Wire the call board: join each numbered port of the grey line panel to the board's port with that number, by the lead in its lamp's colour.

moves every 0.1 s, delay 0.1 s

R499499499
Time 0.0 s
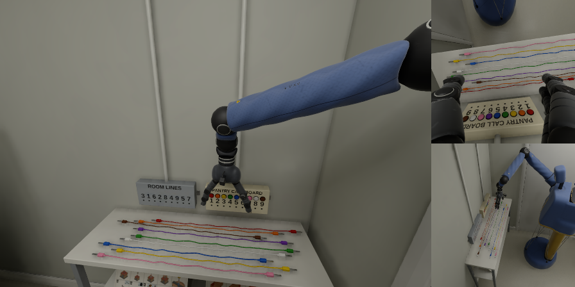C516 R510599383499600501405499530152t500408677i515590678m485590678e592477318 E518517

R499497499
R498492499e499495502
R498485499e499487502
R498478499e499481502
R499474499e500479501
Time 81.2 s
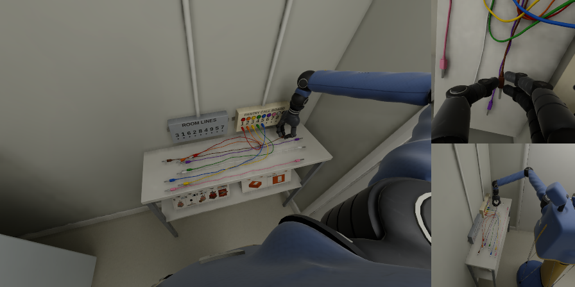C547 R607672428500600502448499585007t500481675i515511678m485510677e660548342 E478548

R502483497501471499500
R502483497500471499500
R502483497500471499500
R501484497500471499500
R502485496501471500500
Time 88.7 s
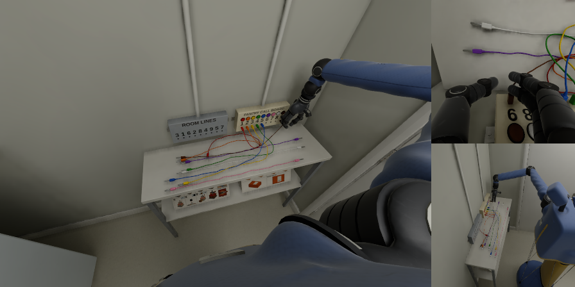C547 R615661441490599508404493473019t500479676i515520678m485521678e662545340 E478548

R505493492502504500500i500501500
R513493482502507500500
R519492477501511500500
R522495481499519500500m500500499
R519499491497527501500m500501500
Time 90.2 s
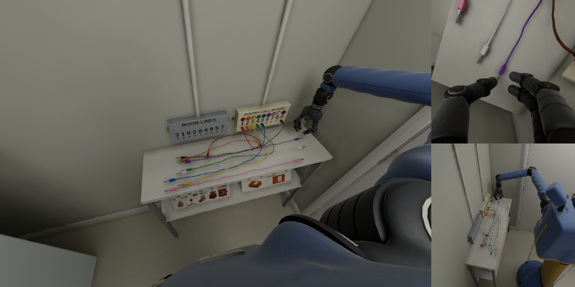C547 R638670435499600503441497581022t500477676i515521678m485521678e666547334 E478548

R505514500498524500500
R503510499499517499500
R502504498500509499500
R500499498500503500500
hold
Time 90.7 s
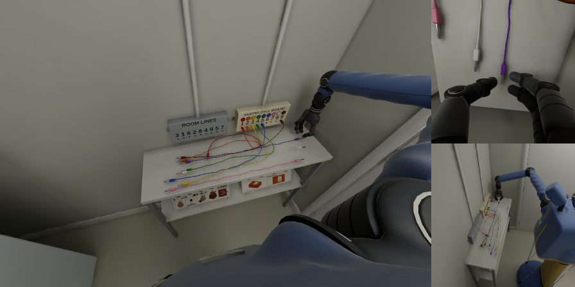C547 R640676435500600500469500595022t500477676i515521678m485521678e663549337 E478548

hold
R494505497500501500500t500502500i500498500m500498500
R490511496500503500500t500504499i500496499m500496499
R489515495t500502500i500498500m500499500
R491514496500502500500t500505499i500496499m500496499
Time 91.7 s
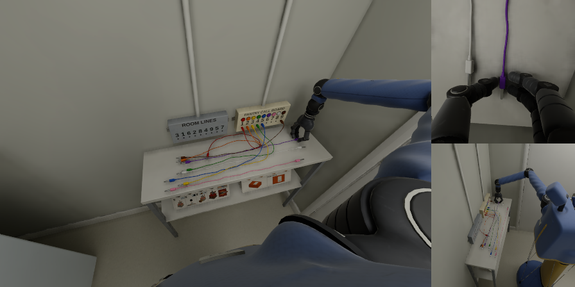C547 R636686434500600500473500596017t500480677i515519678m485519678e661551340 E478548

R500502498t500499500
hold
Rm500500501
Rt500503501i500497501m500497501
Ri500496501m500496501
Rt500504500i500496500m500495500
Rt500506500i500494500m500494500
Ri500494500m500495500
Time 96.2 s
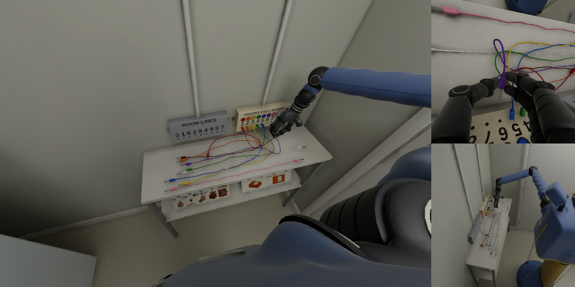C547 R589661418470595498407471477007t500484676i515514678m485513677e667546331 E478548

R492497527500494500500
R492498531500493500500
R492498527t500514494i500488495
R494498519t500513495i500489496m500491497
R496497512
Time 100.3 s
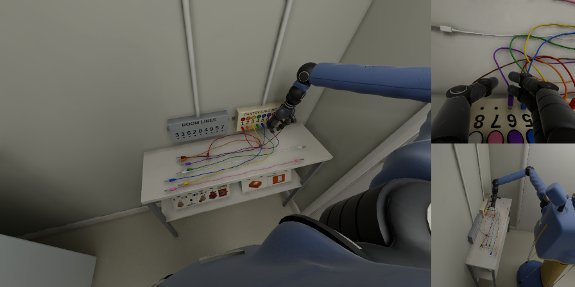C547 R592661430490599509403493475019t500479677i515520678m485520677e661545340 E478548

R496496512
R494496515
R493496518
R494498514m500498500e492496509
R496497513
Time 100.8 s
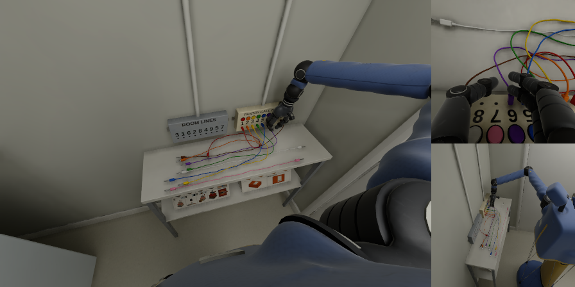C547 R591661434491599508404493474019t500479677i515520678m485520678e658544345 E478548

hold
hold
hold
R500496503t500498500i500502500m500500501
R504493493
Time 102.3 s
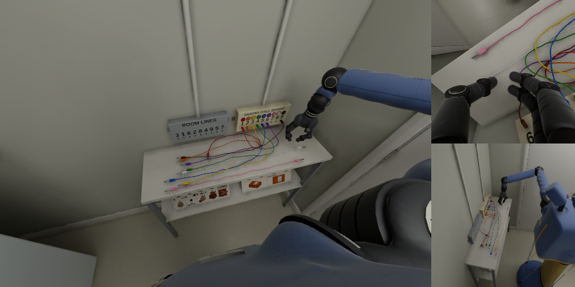C547 R613658405496600509409493540022t500477677i515522678m485521678e676548316 E478548

R522503472496528500500
R519508476497528499500e506505483
R515514481497527499500e503506488
R511519486497527500500
R507525491497528500500
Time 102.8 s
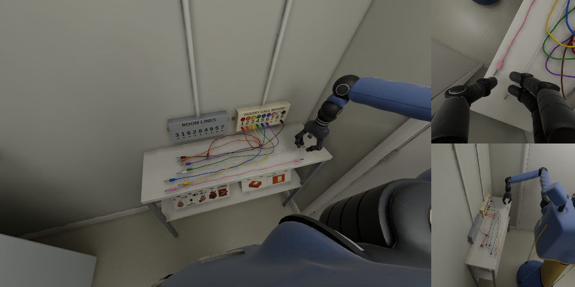C547 R623663393499600504440496580022t500477677i515522678m485521678e680550305 E478548

R505530492497527499500
R502526496498522499500
R500520497499516500500
R499510499500509500500
hold
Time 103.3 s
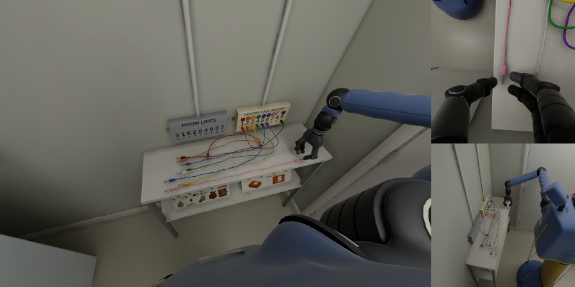C547 R625676391500600500476500597022t500477677i515522678m485521678e679550308 E478548

hold
hold
R495504497t500501500i500499500
R491511496t500505498i500496499m500497499
R490514496t500502500i500498500m500498500
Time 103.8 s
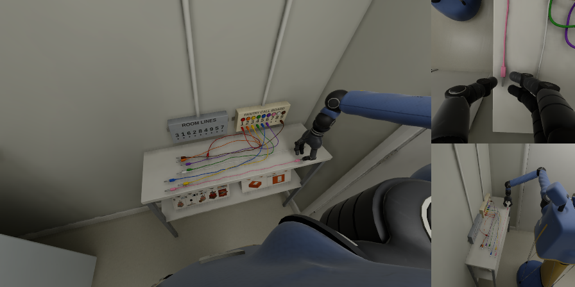C547 R624678391500600500476500597021t500477677i515521678m485521678e679550309 E478548

R493514497t500505498i500496499m500496499
R496513498t500499500i500501500m500501500
R498511499i500501500m500500501
R499508498t500498501i500501501m500501501
R500505498
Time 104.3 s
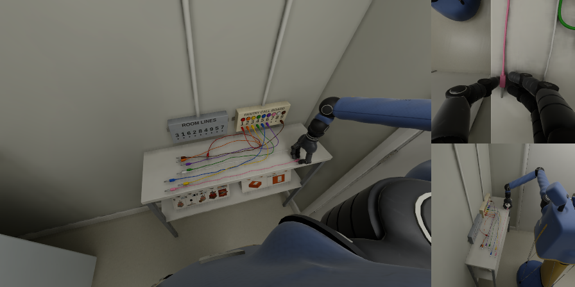C547 R621686390500600500476500597017t500480676i515519678m485519678e677550313 E478548

hold
R500502498
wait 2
Rt500504500i500495500m500495500
hold
Rt500504500
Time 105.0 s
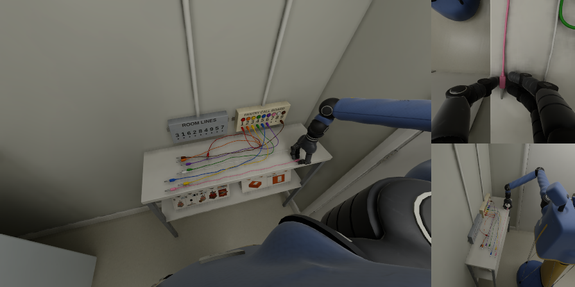C547 R622686391500600500476500597016t500480676i515518678m485518678e677550314 E478548

Rt500504500i500496500m500495500
Rt500499500i500499500m500500501
Rt500507497i500495498m500495498
R500502498t500514494i500490496m500490496
Rt500520491i500486494m500486494
R500497497
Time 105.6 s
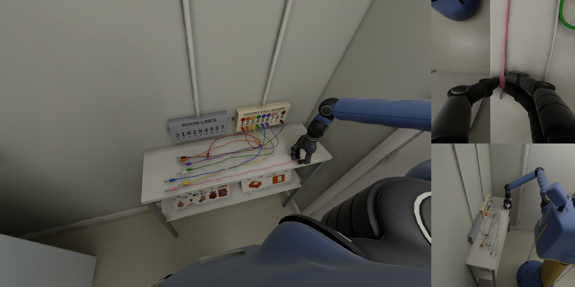C547 R622686391500600500476500597008t500483676i515514677m485513677e677550314 E478548

R501490496
R500480496500499501500
R498472497i500486494
R496469501501493501500t500513495i500490496m500490496
R494470506502482503500i500489496m500489496
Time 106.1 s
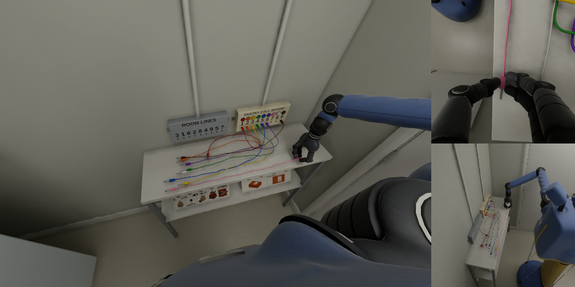C547 R621680389499600500475500597007t500484675i515514677m485513677e678550310 E478548

R491471511503474504500t500516493i500487495m500488495
R490472514504472504500t500518492i500486494m500486494e501502494
R489474514504472505500
R489476515504472505500
R488480516504472505500
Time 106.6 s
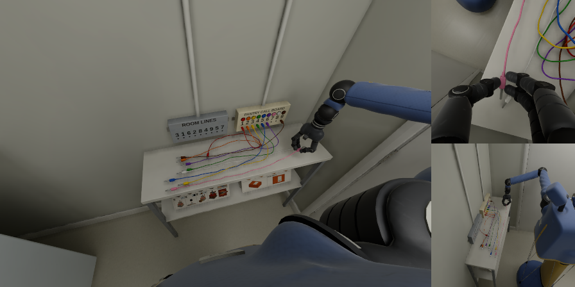C547 R617665396492600505438491578007t500484676i515514677m485513677e680550306 E478548

R486484518504472505500
R485488520504472505500
R483492522504472505500
R482495523504472505500
R482498523504473505500
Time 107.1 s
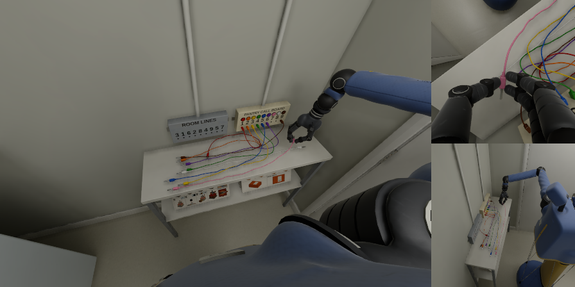C547 R610658406481598504409480536007t500484676i515514677m485513677e677548312 E478548

R481500524505473505500
R480501524505472504500e485496531
R482501519504475504500e485494528
R484502512503481503500
R490502504503488502500
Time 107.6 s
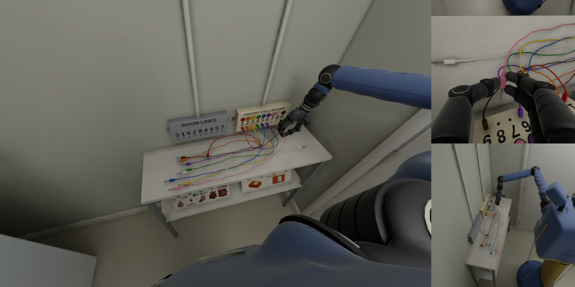C547 R600659418472596499405472487007t500484676i515514677m485513677e670547326 E478548

R495500500t500515493i500487495m500488495
Rt500511495i500490496m500491496
R499498498500500500500
hold
R498499504500499500500t500512495
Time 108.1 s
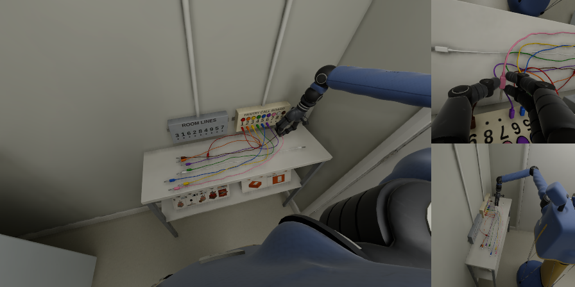C547 R598660420470595498407471476007t500483676i515514677m485513677e669546329 E478548

R496499512500498500500
R494499522500496500500
R491499530500495500500
R491499530500496499500
R493498523e481496525
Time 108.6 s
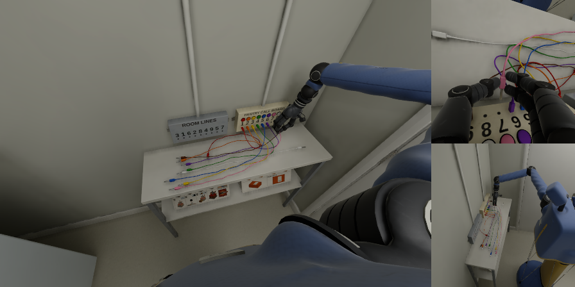C547 R596661429470595496409470472007t500483676i515514677m485513677e663546338 E478548

R495498515e486496517
R496497510
R497498507
R498498505
R498498503
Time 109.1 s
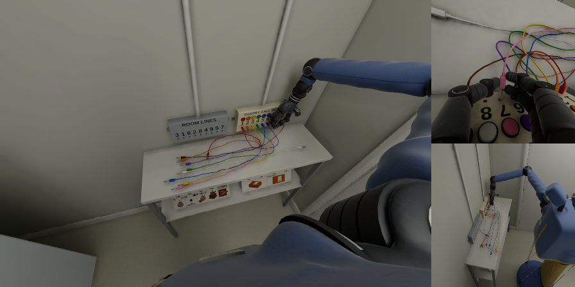C547 R593660438471596495409471470007t500483676i515514677m485513677e657544345 E478548

R499498501
Rt500514494i500488495m500490496
Rt500516493i500487494m500488495
Rt500518492i500485494m500487495
hold
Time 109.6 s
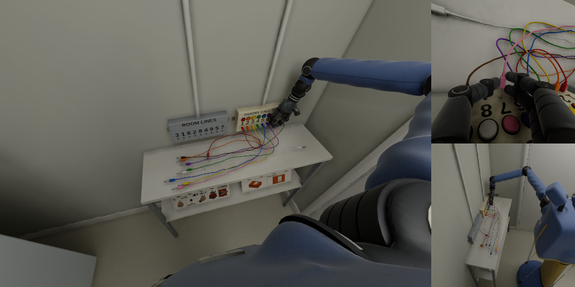C547 R593661439471596496409471470007t500484676i515514677m485513677e656544346 E478548

hold
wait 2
R499497501
R498496505t500513495i500489496m500491496
R497496507t500512495i500490496
R496497507t500513495i500489496
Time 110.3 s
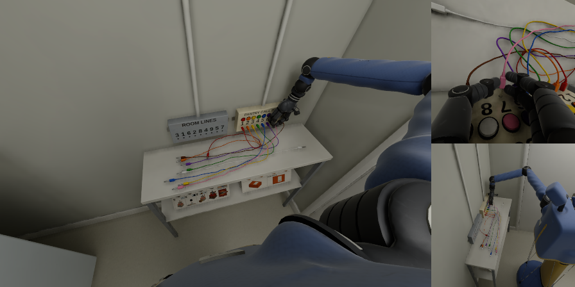C547 R593660440471596496409471470007t500484676i515514677m485513677e655544347 E478548

Rt500515493i500488495m500489495
R498497502t500517493i500486495m500488495
Rt500518492i500485494m500487494
hold
Rt500513495i500489496m500490496
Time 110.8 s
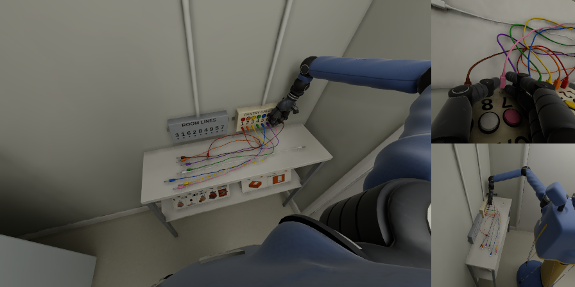C547 R593660442471596495409471470007t500484676i515514677m485513677e654543349 E478548

Rt500505499i500496499m500497499
Rt500499500i500501500m500501500
Rt500498500i500502500m500502500
Rt500497500i500503500m500503500
Rm500503500
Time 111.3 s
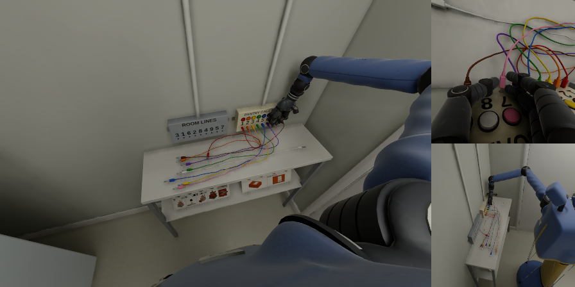C547 R592660442471596496409471470012t500481676i515516678m485515678e654543349 E478548

Rt500499499
Ri500502500m500503500
R500497498t500499500i500502500m500503500
R502494495i500502500
R504490491
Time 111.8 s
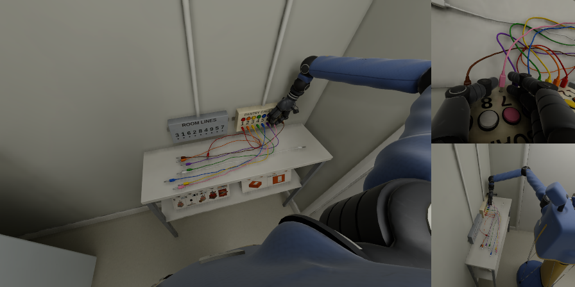C547 R593660442471596496409471470017t500479676i515519678m485519678e654543349 E478548

R508490483503502495500i500501500
R511493476506504490500
R512497472509505487500
R512501473509505487500
R509509483506503491500
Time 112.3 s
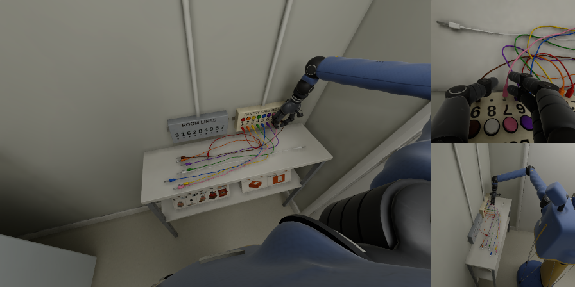C547 R598657432485599506404487474018t500479676i515520678m485520678e662544339 E478548

R506514496
R501511506
R497503510
R496497510
R496495511e491495510
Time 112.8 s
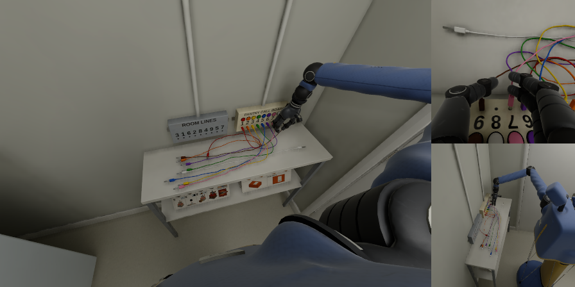C547 R600662432490599509404493474019t500479676i515520678m485520678e663545338 E478548

R496495513
R494495515
R495497514m500499500
R496496512
R496495511m500499501
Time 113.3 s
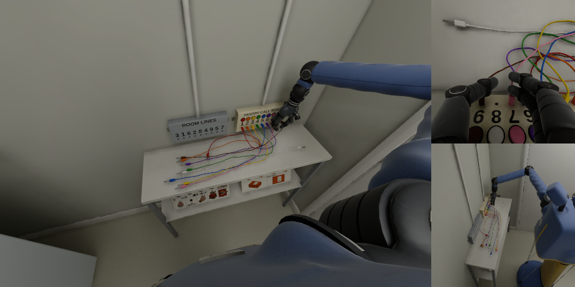C547 R599662436491599508404493474019t500479676i515520678m485521678e660544342 E478548

R495496511
hold
Rm500497500
R496496509t500498500i500502500m500499500
R500495502
R506493492
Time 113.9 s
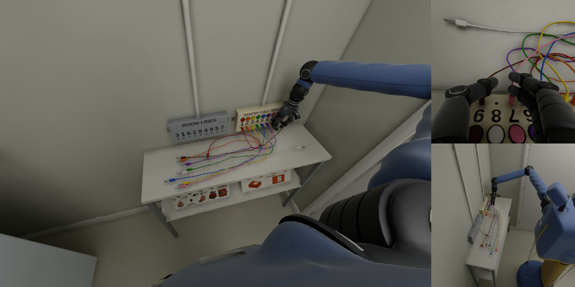C547 R599662437491599508404493473020t500478676i515520678m485521679e659544344 E478548

R514491481501505501500
R521489473500509501500
R525491474499517500500m500500499
R526494480498524500500
R525496487497528500500
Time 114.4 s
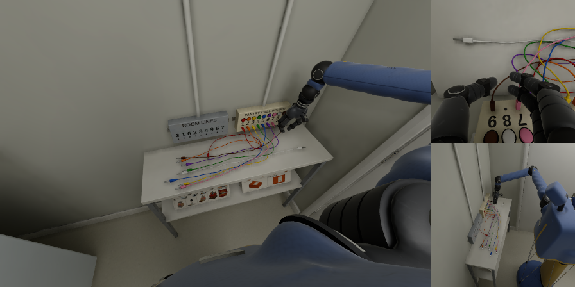C547 R608659427491599510401493486022t500477676i515522678m485521678e668545330 E478548

R524497490497529499500
R524499491497529499500
R524501491497528500500
R523503490497528500500
R521506490497528499500
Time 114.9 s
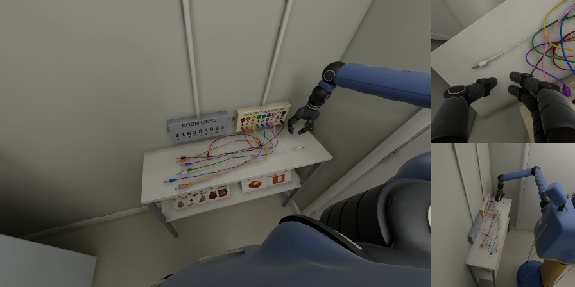C547 R621659422496600508407493537022t500477676i515522678m485521678e672547323 E478548

R519510491497529499500
R517513493497529500500
R516517493497528500500
R514519494498528499500
R513521494498528499500
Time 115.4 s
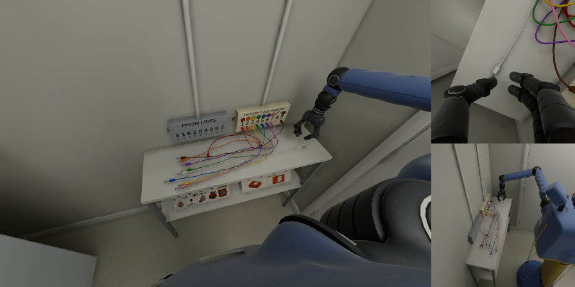C547 R631666418499600504438496579022t500477676i515522678m485521678e673548321 E478548

R512521494498528500500
R510518494498523500500
R507513496499516500500
R503506497499508500500
R500500498500503500500
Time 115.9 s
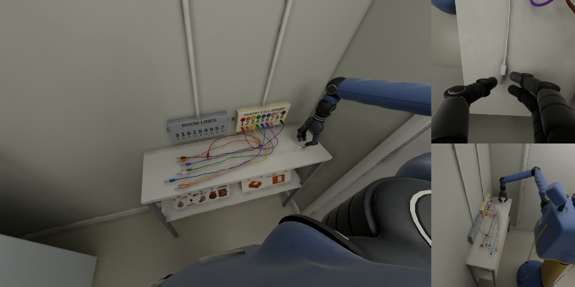C547 R637676416500600500478500597022t500477676i515522678m485521678e672549323 E478548

hold
hold
hold
hold
R499499499
hold
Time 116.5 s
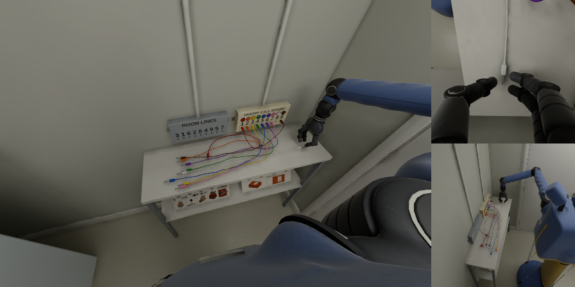C547 R638677416500600500480500598022t500477676i515522678m485521678e672549323 E478548

R499499499
hold
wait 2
R494504497500501499500t500502500i500498500m500499500
R490510496t500509497i500492498m500493498
R489514496500501500500t500503499i500497499m500498499
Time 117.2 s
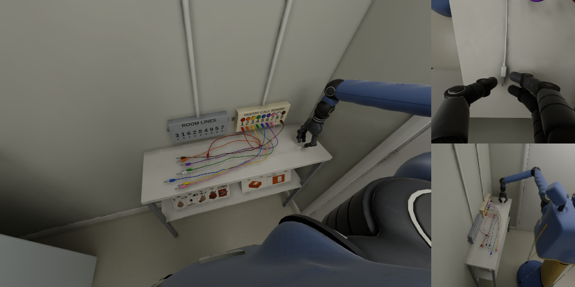C547 R636679416500600500481500598020t500478676i515521678m485521678e672549324 E478548

R492514497501501500500t500510496i500492497m500491497
R496513498501501500500t500500501i500499500m500499500
R499511498t500506499i500495499m500495499
R500507498t500494503i500505502m500505502
R500505498t500494502i500505502m500505502
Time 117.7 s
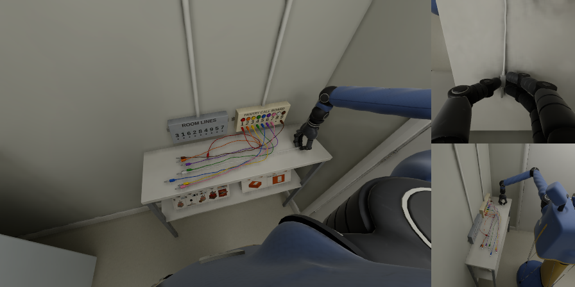C547 R634686415500600500482500598007t500485674i515515676m485514676e670551326 E478548

Rt500493503i500506503m500506503
Ri500503502
Rt500496502i500504502
hold
Rt500501501i500498501m500498501
Rt500503501i500496501m500496501
Rt500504500i500496500m500496500
Rt500506500i500494500m500494500
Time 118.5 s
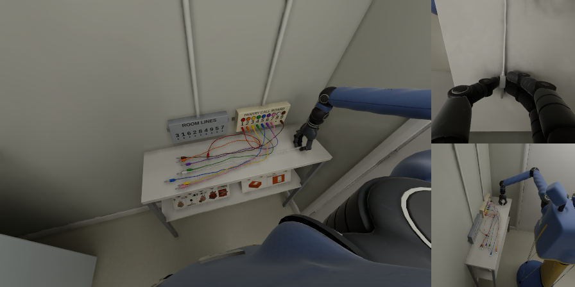C547 R634686416500600500482500598012t500482677i515516679m485516679e670551327 E478548

Rt500502499i500498499m500498499
Rt500509496i500493497m500493497
Rt500516493i500488495m500488495
Rt500521490i500485493m500485493
R500501498t500520491i500485494m500485494
R500494497
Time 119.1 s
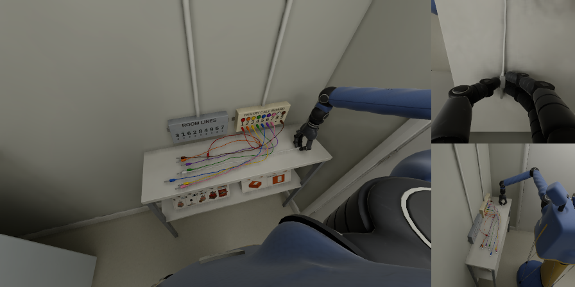C547 R634686416500600500482500598007t500484676i515513678m485513678e670551327 E478548

R500486496
R499475496500499500500
R497469497500496500500
R494470500501487500500
R491473503502477501500
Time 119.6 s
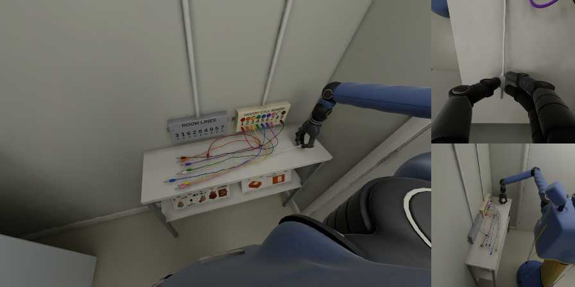C547 R634678414500600500480500598007t500484676i515513678m485514678e672550323 E478548

R490476506502471502500
R490476507501470502500
R489477507501471502500
R488477506502471501500
R486480505502471501500
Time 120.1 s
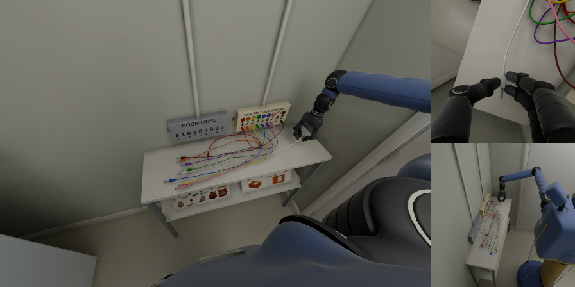C547 R629666418497600503437496577007t500484676i515513678m485514678e673548322 E478548

R483484505502471502500
R481489504502471502500
R479493503502471502500
R477496503502471502500
R475499502502471502500e493498512
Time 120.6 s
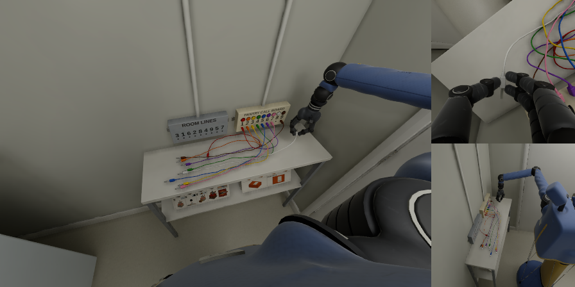C547 R620659421492600504406492534007t500484676i515513678m485514678e671548324 E478548

R474501501502471502500e492497514
R474501501503472502500
R479502500502476501500
R485501498501483501500
R492499498501491501500
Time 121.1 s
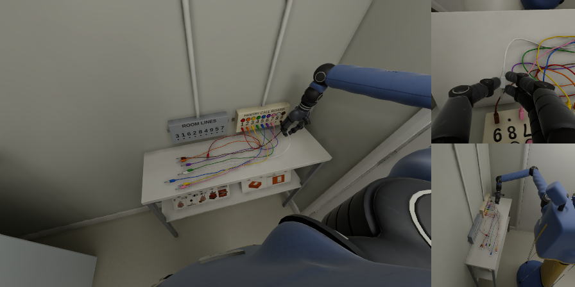C547 R608661422488599503402489484007t500484676i515513678m485514678e668548330 E478548

hold
hold
hold
R497499508500500500500
R494499518500499500500
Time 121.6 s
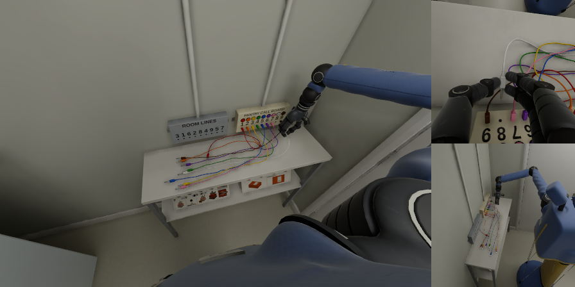C547 R606662422487599502404488476007t500484676i515513678m485514678e668548330 E478548

R491499527500498500500
R491499531500498500500
R492499528e481496526
R494498520
R496496514
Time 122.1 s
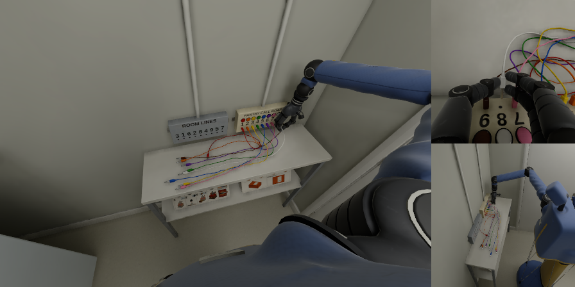C547 R602662435487599501404487473007t500484676i515513678m485514678e660548342 E478548

R496497509
R497498506
R498499504
R498499502
hold
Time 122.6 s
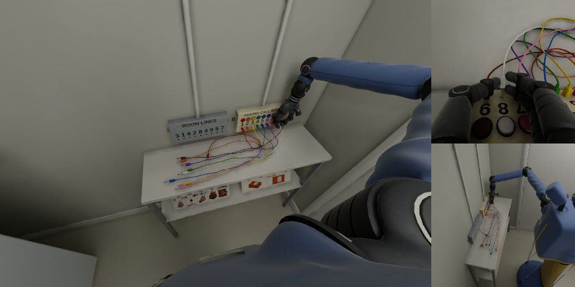C547 R601662441487599502404488474007t500484676i515513678m485513678e656547346 E478548

hold
hold
R498497502
R497497506
R496497508
R497497510t500518492i500484493
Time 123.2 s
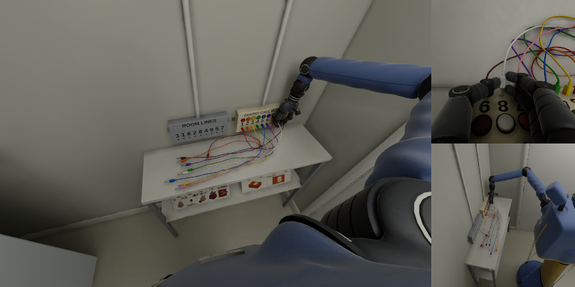C547 R601662443487599501404488474007t500484676i515514678m485513678e655547347 E478548

R498497508
R498498506
hold
R499498502
Rt500512495i500486495m500488495
